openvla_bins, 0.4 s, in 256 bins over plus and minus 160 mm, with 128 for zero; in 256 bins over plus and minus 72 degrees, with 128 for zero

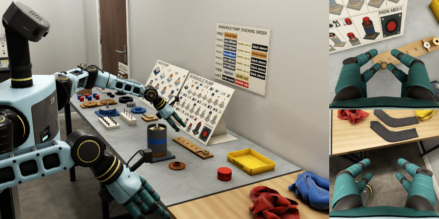R -25 226 832, 61 68 40, 27 29 -92, 56, tips 19 -36 131, 19 36 131, -19 36 131, -19 -36 131. L 71 78 1808, 63 69 35, 19 30 -94, 27, tips 19 22 131, 19 -21 131, -19 -15 131, -19 15 131. Base. Camera 708, 0 -95 -30

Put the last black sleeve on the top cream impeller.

128 128 128 128 128 128 130 128 128 128 128 128 128 128 128 128 128 128 128 97 97 62 128 137 131 64 128 128 128 128 128 128 128 128 128 128 128 128 128 128 128
